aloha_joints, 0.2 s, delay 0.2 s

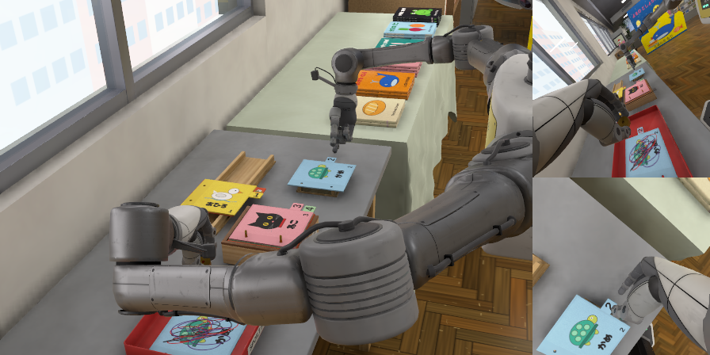R joints 28 82 -37 77 -80 80 -93, 535 -490 55, 0 77 -64, 0 -64 -77, 13, tips 15 30 134, 16 71 135, 7 47 80, -11 44 71. L joints 74 89 -91 95 -18 57 89, 554 314 213, 0 -31 -95, -17 94 -30, 16, tips 16 -33 134, 26 -65 135, 7 -65 134, -11 -47 60. Torso joints 651. Base. Camera 139 1069 816, 32 -82 -47, -94 -34 -5
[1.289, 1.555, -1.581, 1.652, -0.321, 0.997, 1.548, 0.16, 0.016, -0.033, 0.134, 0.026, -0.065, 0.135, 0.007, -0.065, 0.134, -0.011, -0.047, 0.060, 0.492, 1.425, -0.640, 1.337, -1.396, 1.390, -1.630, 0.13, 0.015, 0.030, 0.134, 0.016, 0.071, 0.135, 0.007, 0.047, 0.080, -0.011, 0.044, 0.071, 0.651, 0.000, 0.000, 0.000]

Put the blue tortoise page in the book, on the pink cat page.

[1.289, 1.555, -1.580, 1.652, -0.321, 0.997, 1.548, 0.01, 0.010, -0.047, 0.130, 0.024, -0.058, 0.133, 0.007, -0.059, 0.131, -0.011, -0.046, 0.060, 0.499, 1.428, -0.649, 1.357, -1.423, 1.383, -1.607, 0.12, 0.016, 0.030, 0.134, 0.016, 0.071, 0.135, 0.007, 0.047, 0.080, -0.010, 0.043, 0.070, 0.651, 0.000, 0.000, 0.000]
